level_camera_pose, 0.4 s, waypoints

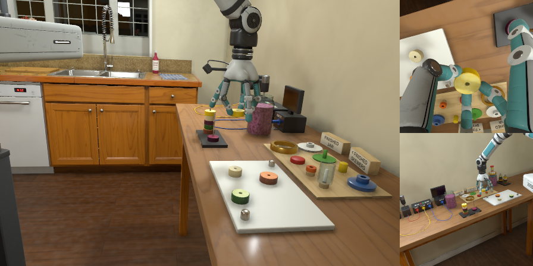R 123 185 845, 0 100 0, 87 0 50, 37, tips 0 -25 146, 94 -30 144, 16 23 146, -15 22 146, -90 -29 145. Camera 341, 2 30 95, 100 -5 0
R531546461500600500587500550037t500500500i500500500m500500500r500500500l500500500

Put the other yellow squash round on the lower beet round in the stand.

R520546484500600500588500547022t500514493i501500499m492490495r507488494
